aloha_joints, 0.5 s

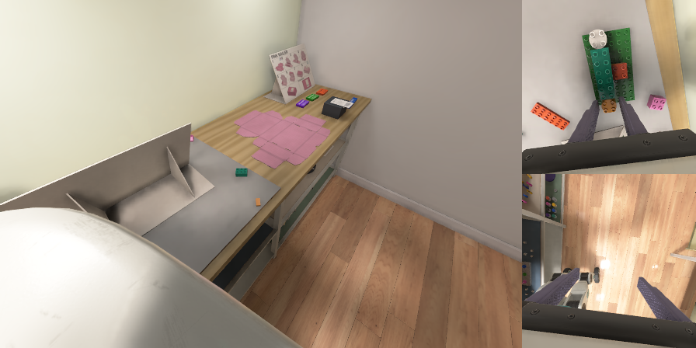R joints 115 79 -87 120 -71 111 -126, 330 -362 307, 0 0 -100, -16 -99 0, 128. L joints 79 131 -114 73 116 -62 -90, -5 724 54, 12 -4 -99, 38 92 1, 44. Torso joints 393. Base. Head 30 46. Camera 140 40 563, 60 35 -72, 50 -87 0
[1.384, 2.289, -1.985, 1.281, 2.023, -1.074, -1.570, 0.34, 2.010, 1.384, -1.520, 2.096, -1.242, 1.942, -2.200, 1.00, 0.393, 0.000, 0.000, 0.000, 0.522, 0.801]

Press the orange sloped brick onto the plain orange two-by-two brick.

[1.256, 2.263, -1.837, 1.328, 2.035, -1.094, -1.269, 0.34, 2.009, 1.383, -1.520, 2.096, -1.242, 1.941, -2.199, 1.00, 0.393, 0.000, 0.000, 0.000, 0.520, 0.801]
